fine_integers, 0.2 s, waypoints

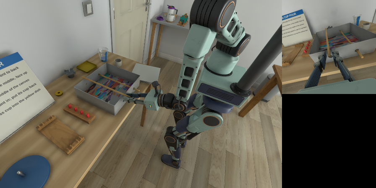R 403 316 87, 92 1 -38, 1 -100 0, 24. Base. Camera 154 784 641, 26 -67 -70, -89 -44 9
40307,31572,8732,-26061,-142,-17401,2447,0,0,0

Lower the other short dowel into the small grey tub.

40304,31573,8730,-26064,-144,-17399,49,1,-2,0
